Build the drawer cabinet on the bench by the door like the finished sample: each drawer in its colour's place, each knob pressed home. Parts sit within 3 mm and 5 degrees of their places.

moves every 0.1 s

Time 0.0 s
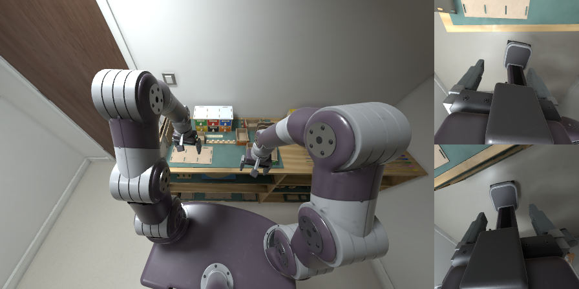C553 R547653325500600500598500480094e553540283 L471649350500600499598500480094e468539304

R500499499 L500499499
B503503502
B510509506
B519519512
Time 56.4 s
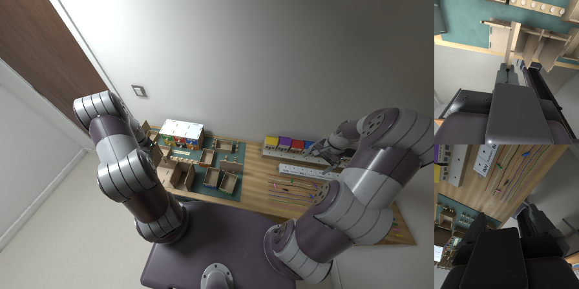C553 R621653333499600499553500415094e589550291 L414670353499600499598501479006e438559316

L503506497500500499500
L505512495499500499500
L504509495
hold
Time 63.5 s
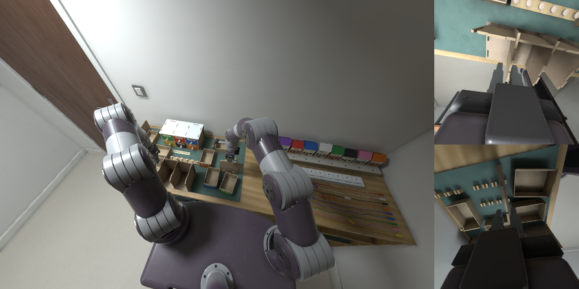C553 R526695364500600500480500402018e538583321 L413692357500600498598500480019e433575326

hold
hold
R500499498
R501499498
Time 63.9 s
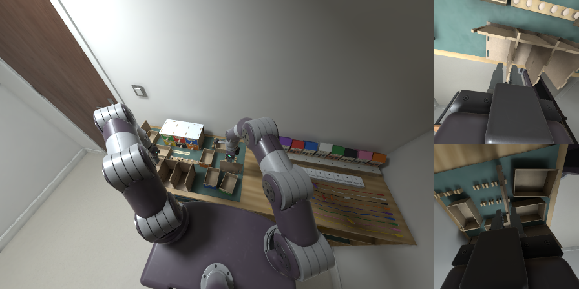C553 R526695364500600500480500402018e538583321 L413692357500600498598500480019e433575326

hold
hold
R502509499501500501500
R503520500
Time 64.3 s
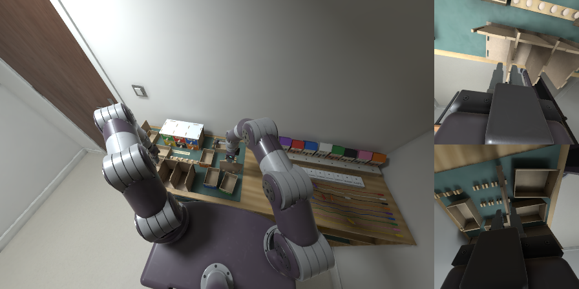C553 R527698364499600500480500402018e538584322 L413692357500600499598500480019e433575326

R503524500
R502522500
R501520499
R501518498
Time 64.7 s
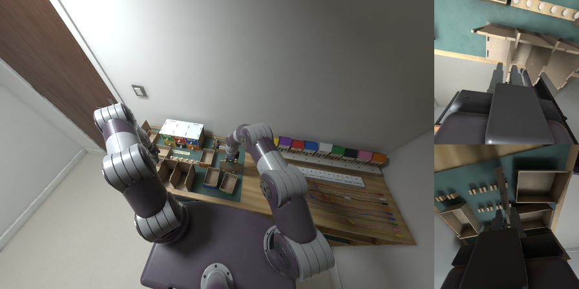C553 R527708364499600500480500402018e538592324 L413692357500600498598500480019e433575326

R500510499
hold
hold
R501499498500500500482
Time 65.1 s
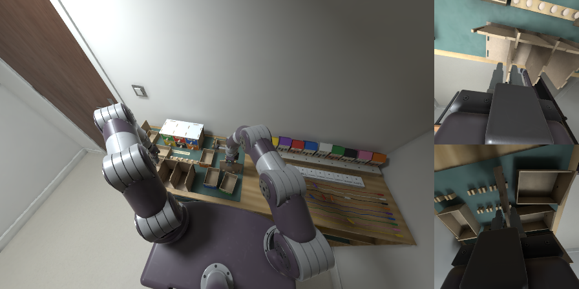C553 R527710364499600500480500402018e538595324 L413692357500600498598500480019e433575326

hold
hold
hold
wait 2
R501485499
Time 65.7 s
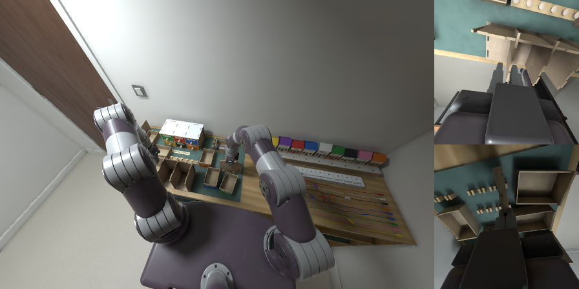C553 R527709364499600500480500402005e538595324 L413692357500600498598500480019e433575326

R502470499501499500500
R505462501502494500500
R510462501503488499500
R512465496503481499500
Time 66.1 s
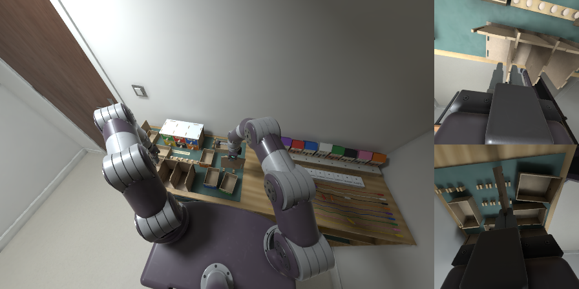C553 R530694364500600504492504400005e540583321 L413692357500600498598500480019e433575326

R512469489501475499500
R509474481500472498500
R505476477499472498500
R502478474498472499500
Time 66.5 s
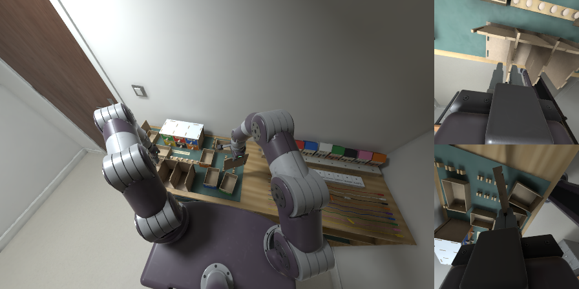C553 R532684357500600504532504405005e542571315 L413692357500600498598500480019e433575326

R501481473497472499500
R501482472498471499500
R500482473498471499500
R499483473498471500500
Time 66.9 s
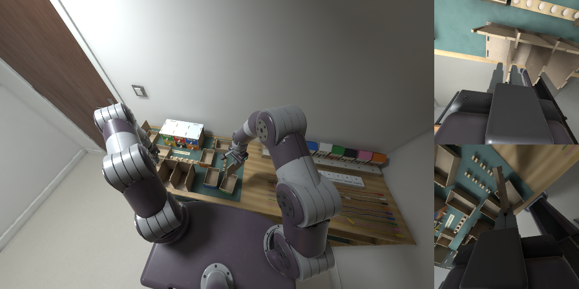C553 R532676346500600502568501426005e542561308 L413692357500600498598500480019e433575326

R499484473498471500500
R500484472499471500500
R499484473499472500500
R499484473499472500500
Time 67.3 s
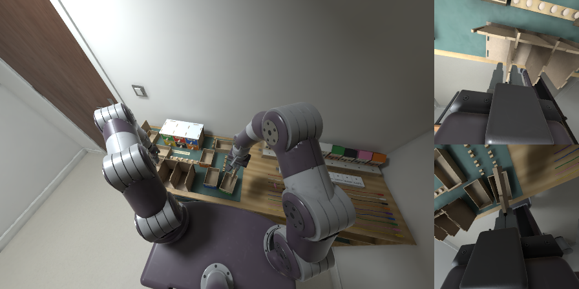C553 R531670336500600501592501460005e543554300 L413692357500600498598500480019e433575326

R500485475499474500500
R500490483499483500500
hold
R501499499500499500500
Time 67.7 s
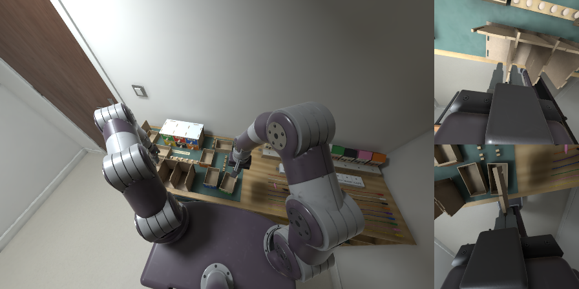C553 R531667331500600500598500480005e543550295 L413692358500600498598500480019e433575327

R501500500
hold
hold
B500503500
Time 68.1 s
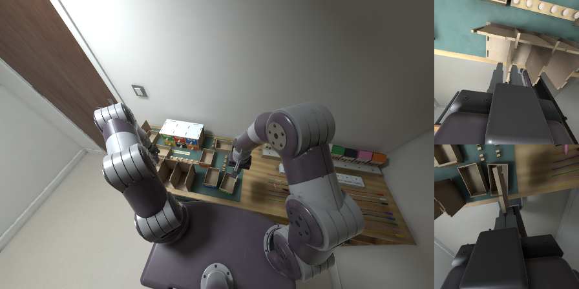C553 R531667330500600500598500480005e543550295 L413692357500600498598500479019e433575326

B500509500
B500517500
B500524500
B500530500
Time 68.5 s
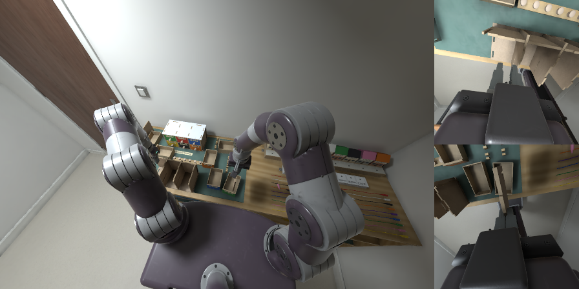C553 R530667331499600500598501480005e543550295 L412691357500600499598500480019e433575326

B500536500
B500542500
B500547500
B500552500
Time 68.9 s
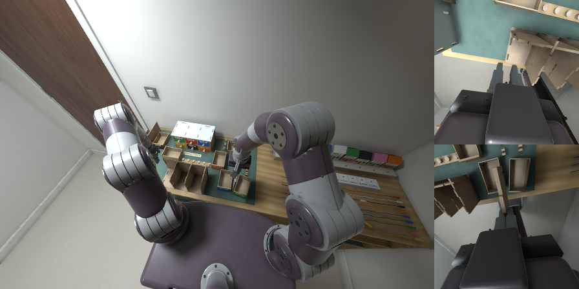C553 R531667331499600500598501480005e545550295 L413691357500600499598500480019e435575326

B500557499
B500560499
B500563500
B500565500
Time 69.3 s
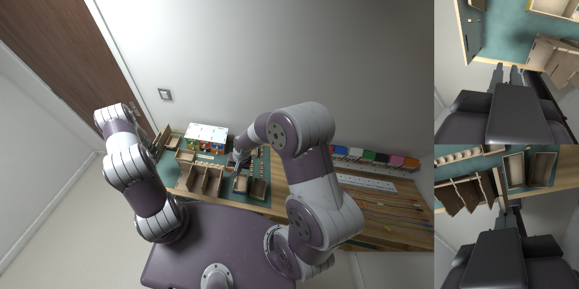C553 R531667330500600500598500480005e546550294 L413692357500600498598500480019e436575325

B500567500
B500568500
B500568500
B500567500
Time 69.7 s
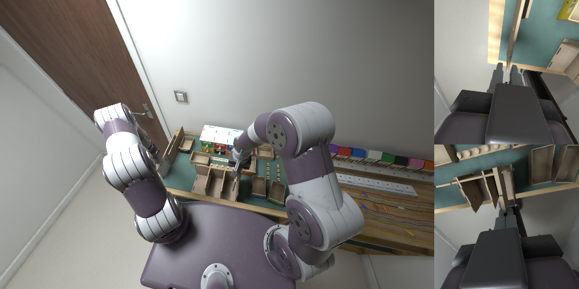C553 R531667330500600500598500480005e547550294 L413692357500600498598500480019e437575325

B500566500
B500564500
B500562499
B500559499
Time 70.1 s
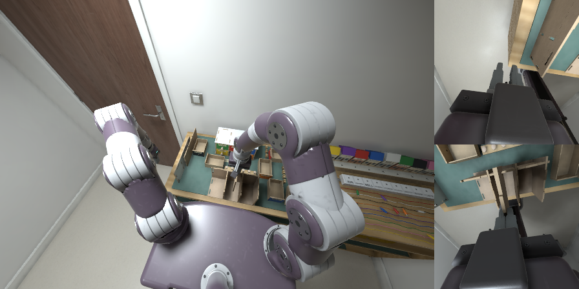C553 R531667330500600500598500480005e547550294 L413692357500600498598500480019e436575325

B500554500
B500549500
B500545500
B500540500
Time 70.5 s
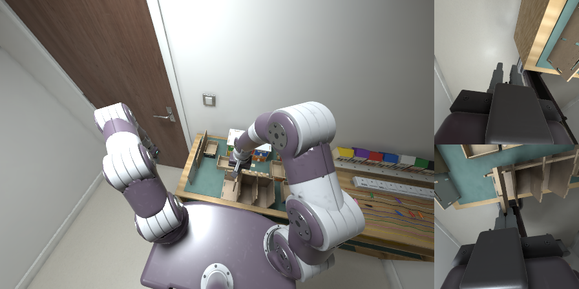C553 R532667330500600500598500480005e546550294 L414692357500600498598500480019e436575326

B500534500
B500527500
B500520500
B500514500
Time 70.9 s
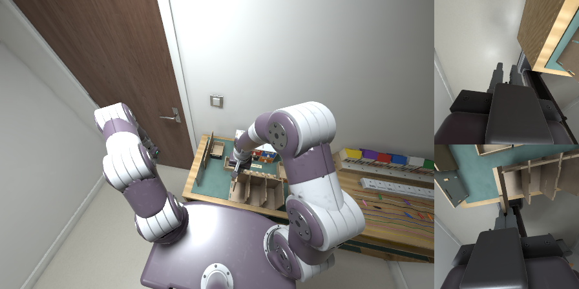C553 R532667330500600500598500480005e545550294 L414692357500600498598500480019e435575326

hold
hold
hold
hold
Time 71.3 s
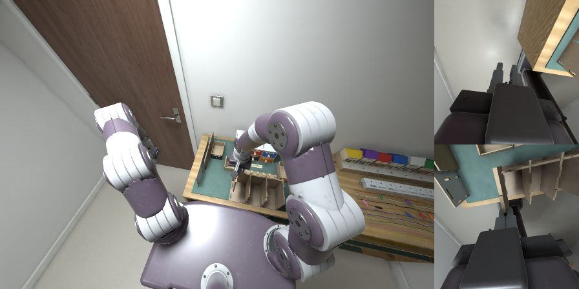C553 R531667330499600500598501480005e543550295 L413691357500600498598500479019e433575326

hold
hold
hold
hold
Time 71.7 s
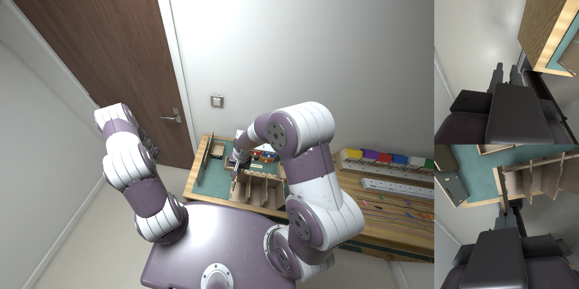C553 R531667330500600500598500480005e543550295 L413692357500600498598500480019e433575326

hold
R500506498
R498513498
R499510498
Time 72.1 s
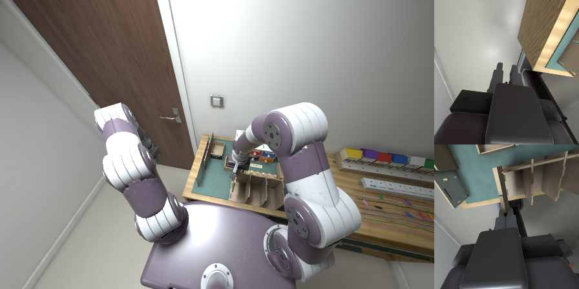C553 R530670330500600500598500480005e542552297 L413692357500600499598500479019e433575326

R500503498
hold
hold
hold
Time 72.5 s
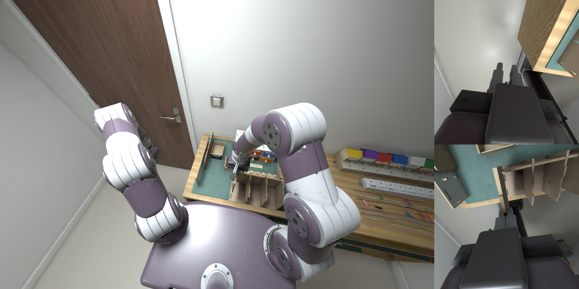C553 R530671330500600500598500480005e542552297 L413692357500600498598500480019e433575326

hold
R501505499500499500500
R501510498
R501507498
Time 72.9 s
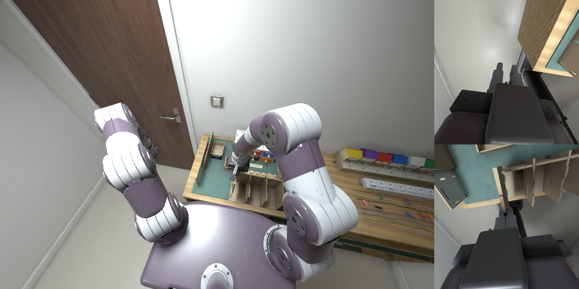C553 R530673330500600500598500481005e541554298 L413692357500600498598500480019e433575326

R501502498500500501500
hold
hold
R501501499
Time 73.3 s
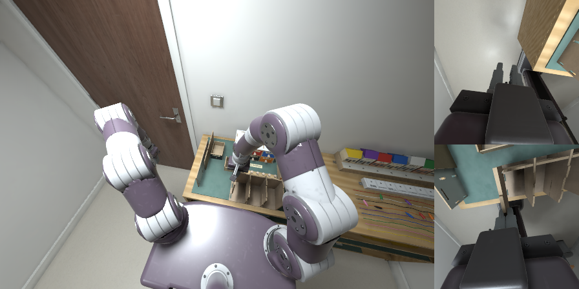C553 R530674330499600500598501481005e541554299 L413692357500600498598500480019e433575326

R501504499
R501505499
R501504499500500500500
R501502498
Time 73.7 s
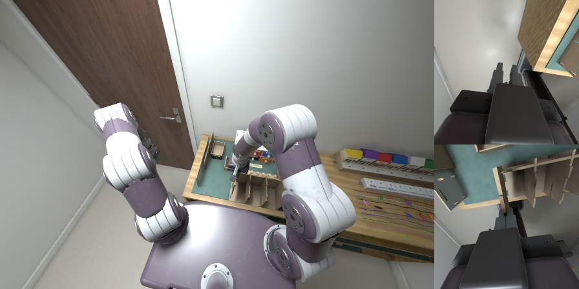C553 R531676330499600500598501481005e541555300 L413692357500600498598500480019e433575326

hold
hold
hold
R501513499
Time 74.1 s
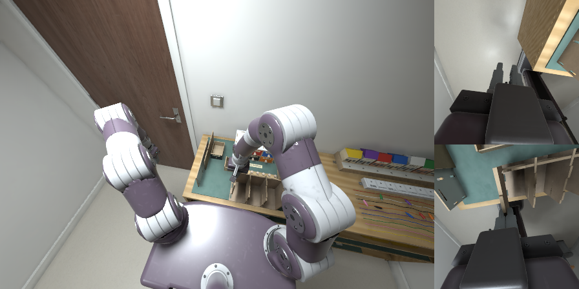C553 R531676330499600500598501481005e541556300 L413692357500600498598500480019e433575326

R501527499
R501533500
R500529500
R501518499
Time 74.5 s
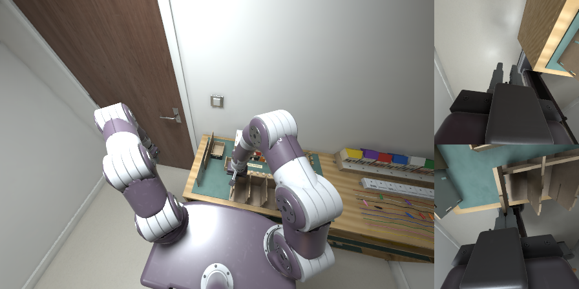C553 R531690330499600499598501481005e539565307 L413692357500600498598500480019e433575326

R501506498
hold
hold
R501502499
